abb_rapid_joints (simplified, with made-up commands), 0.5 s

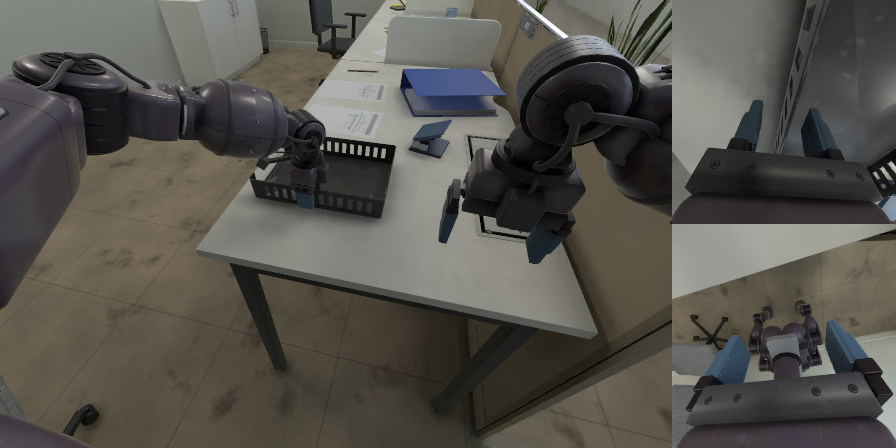R joints 93 53 -57 121 -92 100 -93, 555 -80 234, 0 0 -100, 0 -100 0, 94. L joints 95 56 -89 74 -89 66 -47, 772 261 41, 3 1 -100, 100 7 3, 50. Torso joints 147. Camera 264 25 499, 67 22 -71, 31 -95 0
T_ROB_R: MoveAbsJ [92.5,53.0,-56.6,121.4,-92.1,100.5,-92.8], v10, fine, tool0;
T_ROB_R: g_MoveTo 94.0;
T_ROB_L: MoveAbsJ [95.2,56.3,-89.3,74.0,-89.1,65.6,-46.9], v10, fine, tool0;
T_ROB_L: g_MoveTo 49.6;
Set_torso [147.0];

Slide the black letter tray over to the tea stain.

T_ROB_R: MoveAbsJ [92.7,53.0,-56.5,121.6,-91.9,100.6,-92.6], v10, fine, tool0;
T_ROB_L: MoveAbsJ [103.6,65.7,-88.1,87.6,-85.8,72.9,-41.7], v300, fine, tool0;
T_ROB_L: g_MoveTo 93.9;
